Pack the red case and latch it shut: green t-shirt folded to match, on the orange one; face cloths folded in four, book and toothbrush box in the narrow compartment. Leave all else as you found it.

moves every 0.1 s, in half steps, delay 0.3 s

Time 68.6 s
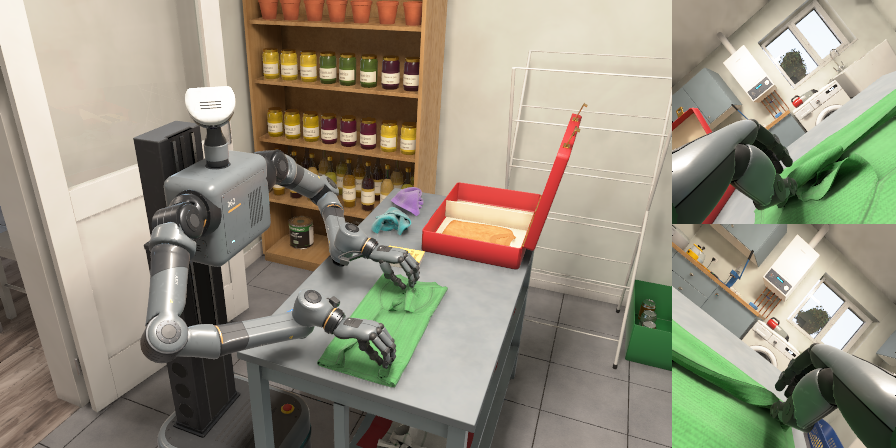C526 R523726528549584477576446465017t517530624i525563625m506563625r486563621e399696509 L547724608551583476425556535017t517471623i525437624m506436624r486437621e483696716

R489498505t500498500i500502500m500502500r500502500 L493492504502500503500i500497500r500498500
R489498505502500506500t500497500i500503500m500503500r500504500 L491492504502500506500t500503500m500498500r500498500
R487496506502500506500r500502500 L489492502502500506500t500503500i500497500m500497500r500497500
R487496506503500505500t500498500i500502500m500502500r500502500 L492492503503500505500
R485498507504500507500t500498500 L492490503504500507500t500502500i500498500m500498500r500498500
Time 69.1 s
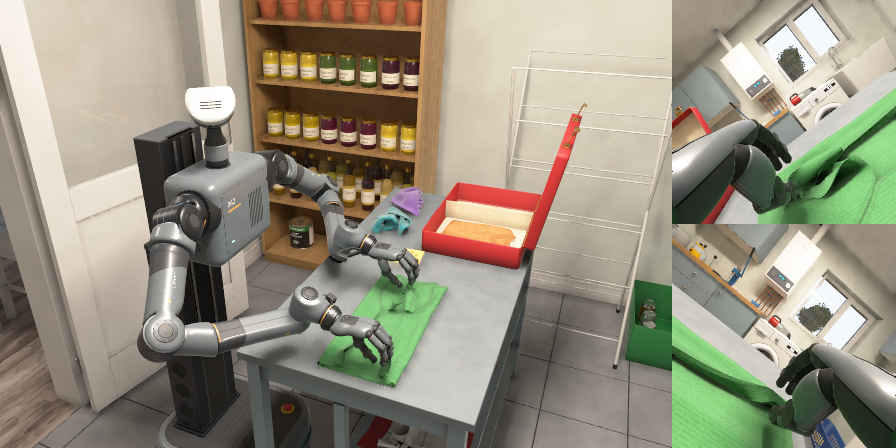C526 R521725529547586478577448464026t517526624i525568625m506568625r486568621e398695508 L545722609548585477423553536027t517475623i526431624m506431624r485431621e483695717

R487496509504500509500t500498500m500502500r500502500 L494488502504500507500
R488494508504500509500i500501500 L496488500504500509500t500502500i500499500m500499500r500499500
R487494506504500509500 L499486498504500509500i500499500
R487492506504500509500t500499500i500501500 L501486497505500508500i500499500m500499500r500499500
R486486504505498508500 L500482496505502508500
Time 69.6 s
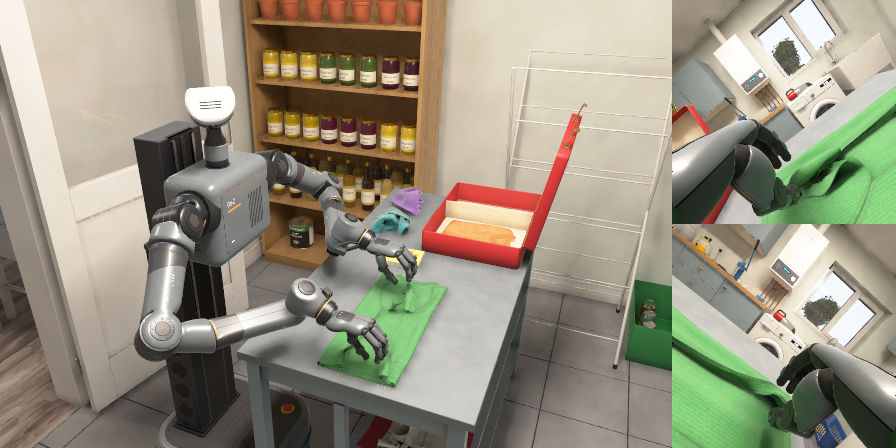C526 R517724531541589481581455462031t517523624i526570625m506571625r485571621e397693507 L543720610543588480420547537033t517478623i526428625m506428624r485428621e485693717

R487480506505498508500t500499500i500501500m500501500 L500480496507504510500t500501500i500499500m500499500r500499500
R487476506505496511500e502470484 L501478497508504512500
R487474506504496514500t500499500r500501500 L500476496506504513500t500501500i500499500m500499500r500499500
R488470503504496514500 L501474494506504513500
R489466505506494513500t500499500i500501500 L503474493509506513500t500502500i500499500m500499500r500499500e527472490
